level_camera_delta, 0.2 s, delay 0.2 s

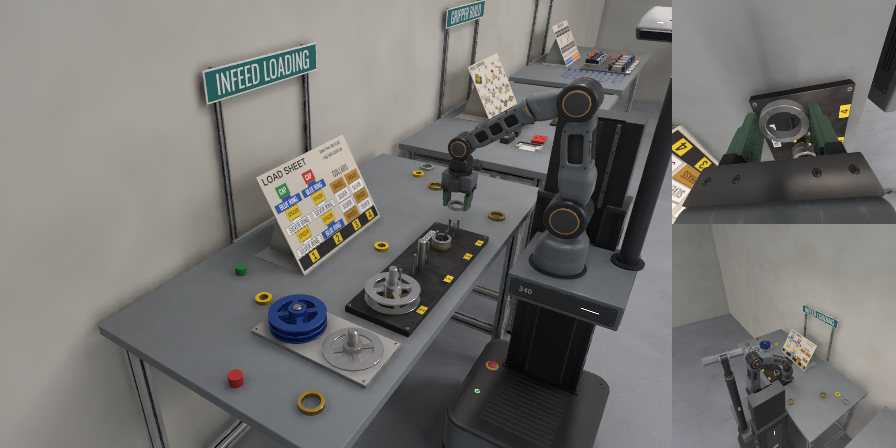R 366 723 1452, 1 100 0, 82 -1 -57, 55. Base. Camera 824, -1 48 88, 100 1 0

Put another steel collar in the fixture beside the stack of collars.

R482496441499500500487 B500500500
